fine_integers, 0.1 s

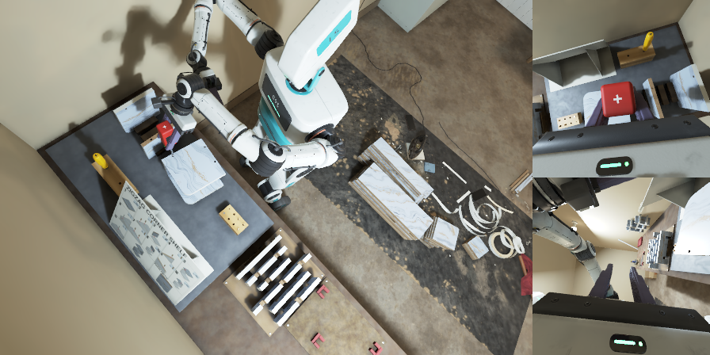R 339 -23 365, 2 100 0, -1 0 -100, 40. L 552 -30 334, 43 7 -90, 17 -99 0, 42. Base. Camera 603 461 1317, -30 -22 -93, -88 44 18
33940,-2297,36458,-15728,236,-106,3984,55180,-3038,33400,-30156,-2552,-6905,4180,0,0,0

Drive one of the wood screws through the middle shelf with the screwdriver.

33905,-2298,36472,-15728,233,-108,3984,55203,-3400,33499,-30143,-2536,-6907,3177,0,-7,-4
